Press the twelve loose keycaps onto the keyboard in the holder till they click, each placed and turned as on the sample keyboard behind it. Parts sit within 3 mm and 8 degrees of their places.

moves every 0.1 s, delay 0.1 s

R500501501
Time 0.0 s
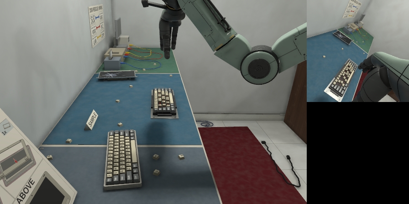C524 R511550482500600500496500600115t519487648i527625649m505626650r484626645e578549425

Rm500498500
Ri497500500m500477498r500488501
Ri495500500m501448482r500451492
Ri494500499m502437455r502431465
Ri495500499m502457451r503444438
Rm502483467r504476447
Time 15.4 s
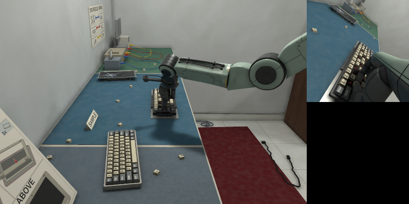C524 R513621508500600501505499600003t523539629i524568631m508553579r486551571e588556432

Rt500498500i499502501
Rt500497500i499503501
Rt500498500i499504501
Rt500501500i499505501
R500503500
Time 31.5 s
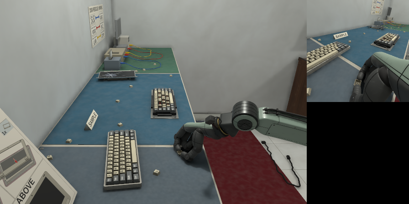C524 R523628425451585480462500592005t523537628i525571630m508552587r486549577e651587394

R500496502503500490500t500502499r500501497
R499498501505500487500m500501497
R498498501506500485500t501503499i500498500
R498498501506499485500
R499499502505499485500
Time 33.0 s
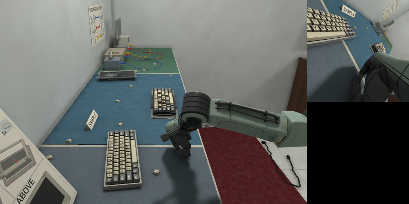C524 R524625425525596510462500592005t523538628i524571631m508553583r486550573e614580396

R498502501506500485500
R498503501505500486500
R499504501505500486500
R499504500506500485500
R499504500506500485500
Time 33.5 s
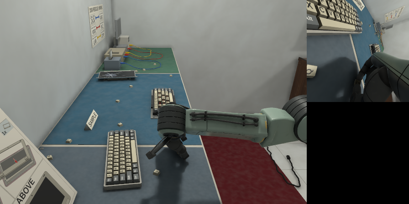C524 R524625425551584521462500592005t523538628i524571631m508553583r486550573e599573394

R499502501505500486500
R499501501504500489500
hold
hold
hold
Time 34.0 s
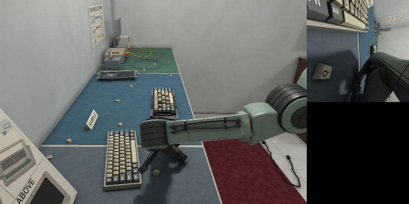C524 R524625425566570527462500593005t523538628i524571631m508553583r486550573e587564392

Rt500501500i500499500
Rt499500500i500499500
Rt500499500i500501500
hold
Rt501499500i500502500
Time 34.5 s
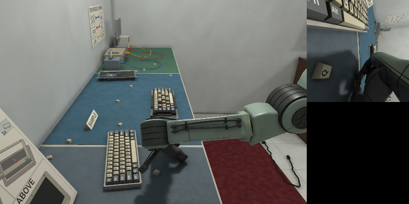C524 R524625425565571527462500592006t522537629i524572631m508553583r486550573e587565392

Rt501498500
Rt500495500i499505500
Ri499507499m500500503r500499503
Rt499498500m500500505r500499505
Rt500501500m500500505
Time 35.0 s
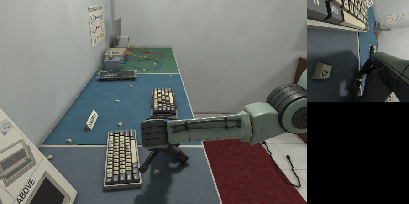C524 R524625425565571527462500592015t522532628i523579631m508553585r487549576e587565392

R501498501m500500504r500500503
R501495501t500501500
R497490500
R489484497
R482479494
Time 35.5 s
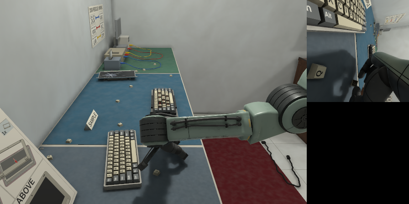C524 R523622425565571527462500592014t522533628i523580631m508553589r487549579e587565392

R481478493
R485483495
R494493498
hold
hold
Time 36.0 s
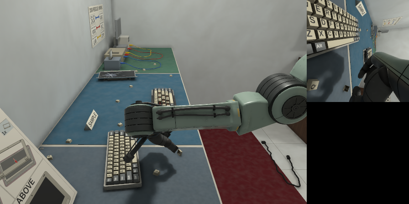C524 R515614421565571527462500593014t522533628i523580631m508553589r487549579e579557390

hold
hold
hold
R502499501
hold
hold
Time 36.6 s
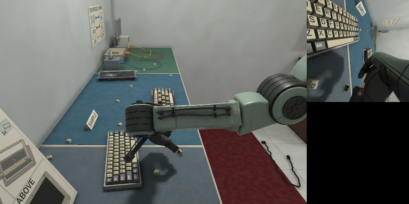C524 R515613421565571527462500592014t522533628i523580631m508553589r487549579e579558390

hold
R503499502498500503500
R506496503497500507500
R508496504495500511500
R507498504494500514500
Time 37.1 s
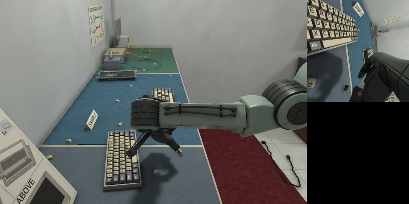C524 R516612422560576525462500592014t522533628i523580631m508553589r487549579e583561390

R506499504494500515500
R505500504493500515500
R506501504492500517500
R508501505492500520500
R509502505491500522500
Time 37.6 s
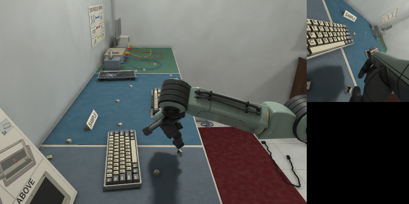C524 R518612423528595512461500592014t522533628i523580631m508553589r487549579e604576395

R510503506489500525500
R511504507488500527500
R512505507488500529500
R511506506488500530500
R510507505489500529500
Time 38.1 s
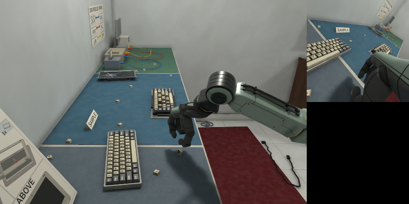C524 R521614424482598492460501592014t522533628i523580631m508553589r487549579e627584397

R509509505490500526500
R508512504493500517500
R505513504496500509500
R502510503
hold
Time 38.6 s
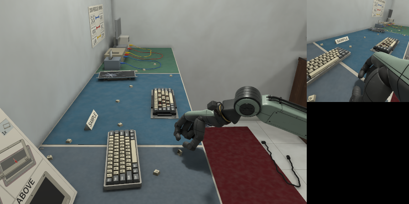C524 R523618425451585479460500592014t522533628i523580631m508553589r487549579e650587394

hold
hold
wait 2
R501502503
hold
R500502502
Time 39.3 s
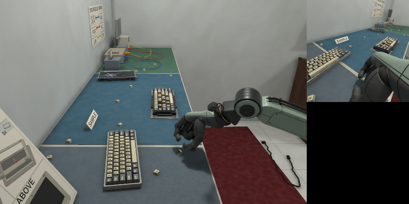C524 R524618425451585479460500592014t522533628i523580631m508553589r487549579e651587394

R500502502
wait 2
R500510502
R500518503
R500519502
R501515502
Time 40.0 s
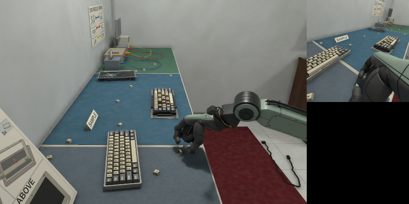C524 R523622425451585479460500592014t522533628i523580631m508553589r487549579e651587394

R501511502
R501508502
R500505502
R500503502
hold
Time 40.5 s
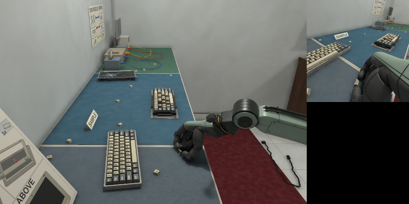C524 R523627425451585479460500592014t522533628i523580631m508553589r487549579e651587394

R501502502
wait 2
Rt500501500i500498500
Rt500505500i501495500
hold
Ri501495500
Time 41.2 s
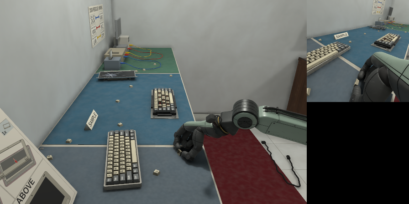C524 R523627425451585479460500592008t522537629i524576631m508553589r487549579e651587394

Ri500495500
Rt500501500i500495500
Rt500502500i500495500
Rt500503500i501495500
Rt500499500i500499500
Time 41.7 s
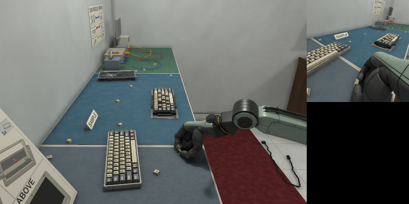C524 R523627425451585479460500592003t522539629i524569631m508553589r487549579e651587394

Rt500501499i500499499m500500498r500500499
R500501502m500500496r500500497
R500499502t500503499i500497499r500500496
R501497502500500499500m500500496
R500496502502500494500r500501497
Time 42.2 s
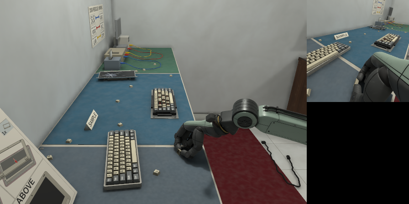C524 R523626425451585479460500592003t522539628i524568631m508553586r487549576e651587394

R499497501505499488500m500500498
R499498501506499485500
R499499501506500485500
R498499501506500485500
R499499501506500485500
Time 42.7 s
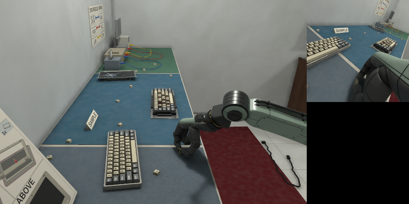C524 R524625426472595488460499592002t522539629i524568631m508553583r486550573e642587396

R499499501506500485500
R498500501506499485500
R498501501505500484500
R499501501505500484500
R498500501506500485500
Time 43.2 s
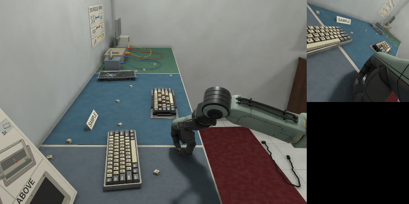C524 R524625426500600500460500592002t522539629i524568631m508553583r487550573e628584397

R498501500506500486500
R499501500506500485500
R499502501506499485500
R498502501506499485500
R499502501506500485500
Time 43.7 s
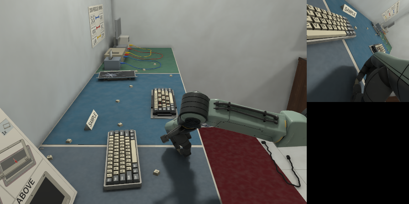C524 R524625426528595513460500592002t522539629i524568631m508553583r486550573e613580396

R498502500505500486500
R498503501505500486500
R499504501506500485500
R499505500506500485500
R499505500506500486500
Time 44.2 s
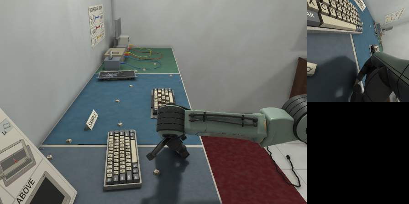C524 R524625426555580524460500592002t522539629i524568631m508553583r487550573e595571393

R500504501505500487500
R501502502503500492500
hold
hold
Ri500498499
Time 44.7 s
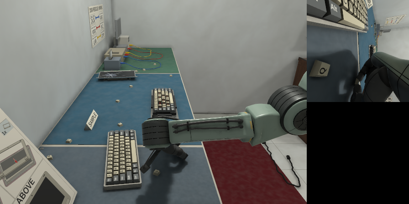C524 R524625426565571528460500592003t522539628i524568631m508553583r487550573e588566392

Rt500501500i500499500
R501502501t500499500i500501500
hold
Rt500499500i500501500
Rt500498500i500501500
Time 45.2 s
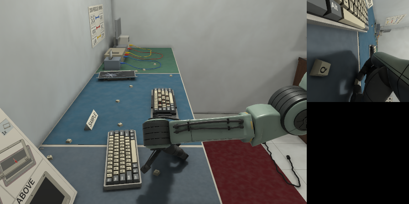C524 R525625426565571528460500592004t522538629i524569631m508553583r487550573e589566392

Rt500496500i499503500
Rt500494500i499508499m500500502r500499502
Ri499509500m500500503r500499504
Rt500498500m500500505r500499505
R501500501t501501500
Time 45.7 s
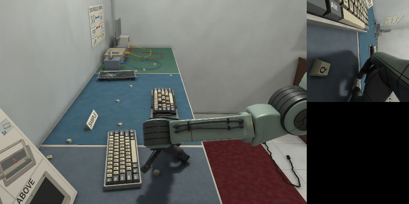C524 R525625426565571528460500592015t522531629i523578631m508553586r487549577e589566392

R501496501i500501500m500500503r500500502
R500492501t500501500
R493487498
R485482495
R480479493
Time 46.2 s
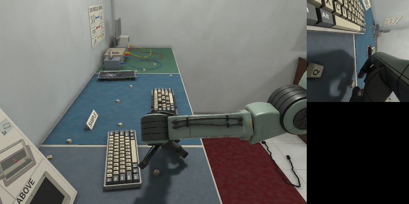C524 R521619425565571528460500592014t522533629i523580631m508553589r487549579e586564391

R481480493
R490487496
hold
hold
R501501502
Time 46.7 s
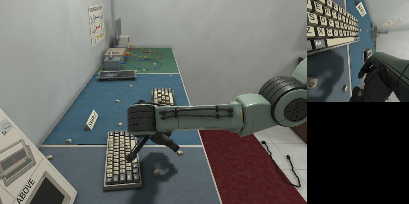C524 R516613422565571528460500592014t522533629i523580631m508553589r487549579e580559390

hold
R501500501499499500500t500502500i500498500
R503497501496495499500i500498499
R505495502492491498500t500502499i500497499m500500497r500500498
R506496503490489500500t500499500i500499500m499500500r500500501
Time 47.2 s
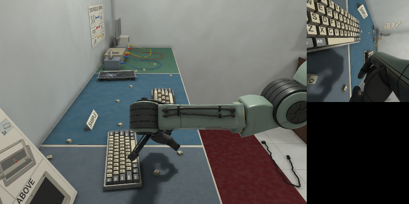C524 R516612422564572529454506588011t522534628i523578630m508553588r487549579e584562391

R506497502488488502500t500501500i500498500m500500499r500500499
R506498502488488503500t500500501i500500501m500500502r500500501
R506498502489487505500i500501500
R507499502489486508500i500501500
R507499503489486510500
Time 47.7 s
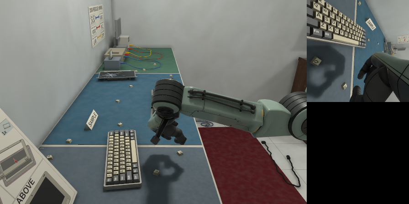C524 R518611422552581527434518573011t522535629i523577631m508553589r487549579e595571394

R507498503489485511500t500501500
R509499503488480512500
R510500503487475512500
R511500503489472512500
R511500504490471513500
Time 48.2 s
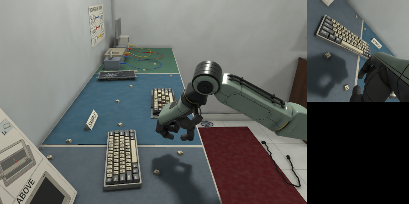C524 R521610423523595522408514537010t522535629i523578630m508553590r487549579e616581398

R511501504492471514500
R511502503495472515500
R510503503497475515500
R509503503498477515500
R509503504499478515500
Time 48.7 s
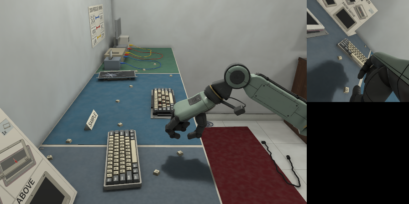C524 R525609423482597514403485480010t522536629i523578630m508553590r487549579e640586399

R508504504502477511500
R507504503504478506500
R505503503504483502500
R503504502502489500500
R501503502501495499500
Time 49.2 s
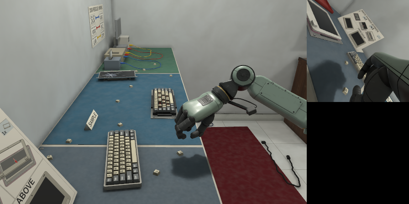C524 R528610423466594510418476448010t522536629i523578630m508553590r487549579e642587400

hold
hold
hold
hold
R495508503498501494500
R489515505496501489500
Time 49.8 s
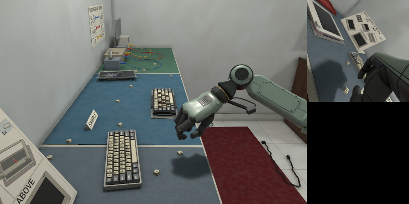C524 R528611424468594510418478447010t522536629i523578630m508553590r487549579e641586400

R487518506495502485500
R488519506494502484500
R491519505494502485500
R494520504495502487500
R497519503498501492500
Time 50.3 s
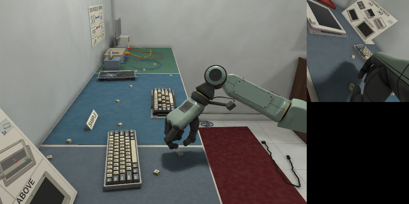C524 R523622425498600500412498452010t522536629i523578630m508553590r487549579e624582409

R499516501
R500511501
R501507501
hold
hold
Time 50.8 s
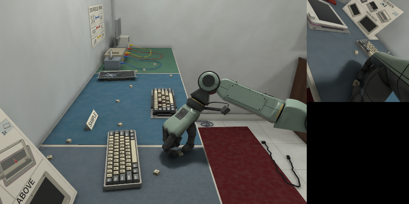C524 R522627425500600500412500452010t522536629i523578630m508553590r487549579e623582409

hold
hold
hold
R500501500
hold
R500501501
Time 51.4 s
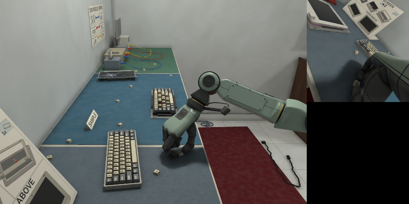C524 R522627425500600500412500452010t522536629i523578630m508553590r487549579e623582409

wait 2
Rt500503500i500497500
Rt500504500i500495500
hold
Ri501495500
Rt500501499i501495500
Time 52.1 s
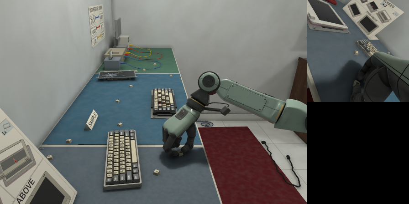C524 R522627425500600500412500452005t522539629i524573631m508553590r487549579e623582409

Rt500501500i501495500
Rt500503500i500495500
Rt500500499i500499500
Rt500502498i500498498m500500498r500500499
Rt501504497i501496497m500499496r500500496
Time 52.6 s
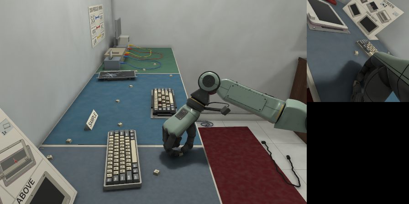C524 R522626425500600500412500452002t522539629i524569631m508553589r487549579e623582409

R500499502t501505498
R500496502t501506498i501494498m500500496r500500496
R501490502m500500496r500500497
R501483502m500500496r500500497
R500485502m500500496r500501497
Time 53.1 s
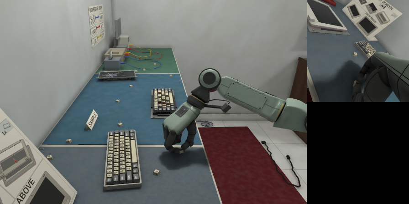C524 R522623425500600500412500452002t522539629i524568631m508552583r487549574e623582409

R500493501
R500500501i501495497m500500496r500501497
hold
Rm500501497r500501497
R500496501
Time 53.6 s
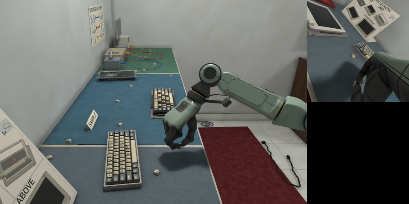C524 R522620425500600500412500452002t522539629i525568631m508552577r487550569e622582410

R500487501
R500474501
R501462502500500501500
R502456501501500506500
R503458500504500514500
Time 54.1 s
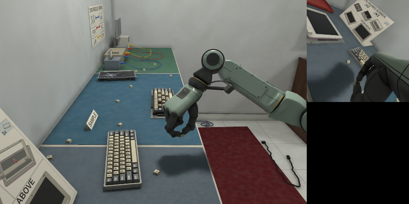C524 R522603425495600502412496452002t522539629i525568631m508553576r487551568e620581411

R505469500506499520500
R506483500507499522500
R505495500506500519500
R503503500504500513500
R501506501502500507500
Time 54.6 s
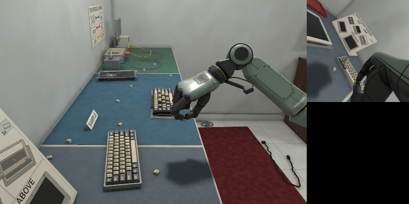C524 R523593425464592511418474450002t522539629i525568631m508553576r486551568e633585404

R500505502500500503500
hold
R501502502500500500500
hold
B503500497
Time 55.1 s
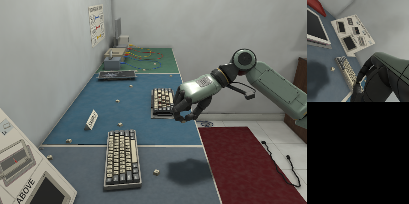C524 R523594424459591512419470450002t522539629i525568631m508553576r486551568e637586402

B513500489
R500502502 B526500479
R497504501 B538499470
B546498462
B550498459
